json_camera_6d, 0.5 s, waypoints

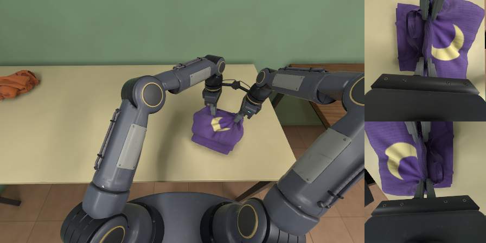R 246 -12 726, -25 59 77, 40 -66 63, 6. L 146 -46 751, 14 73 67, -40 66 -64, 8. Base. Head 0 54. Camera 680, 0 -58 -81
{"right": {"position": [0.246, -0.012, 0.726], "rotation": [-0.883, -0.464, 0.068, 0.398, -0.664, 0.634], "gripper": 0.006}, "left": {"position": [0.146, -0.046, 0.751], "rotation": [0.908, 0.177, -0.381, -0.396, 0.663, -0.635], "gripper": 0.008}, "base": [0.000, 0.000, 0.000], "head": [-0.002, 0.948]}

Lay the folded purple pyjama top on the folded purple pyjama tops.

{"right": {"position": [0.247, -0.007, 0.737], "rotation": [-0.883, -0.462, 0.080, 0.397, -0.646, 0.652], "gripper": 0.006}, "left": {"position": [0.147, -0.042, 0.762], "rotation": [0.910, 0.175, -0.377, -0.394, 0.649, -0.651], "gripper": 0.004}, "base": [0.000, 0.000, 0.000], "head": [-0.002, 0.948]}
